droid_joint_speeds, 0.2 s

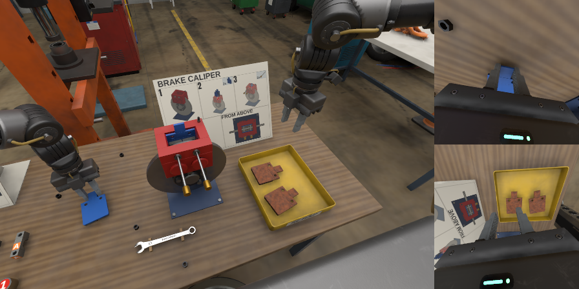R joints 124 47 -125 113 -73 17 -131, 481 -360 213, 0 0 -100, -98 -20 0, 40. L joints 95 28 -126 82 -61 18 -22, 538 283 17, -17 -4 -98, 22 -98 0, 27. Torso joints 703. Base. Camera 125 -23 616, 63 -19 -75, -29 -96 0

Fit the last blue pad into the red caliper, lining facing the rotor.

[0.00, 0.00, 0.00, -0.01, 0.00, 0.00, 0.00, 0.64, -0.01, -0.01, 0.00, -0.02, 0.00, 0.00, -0.01, 0.79, 0.000, 0.000, 0.000, 0.00]
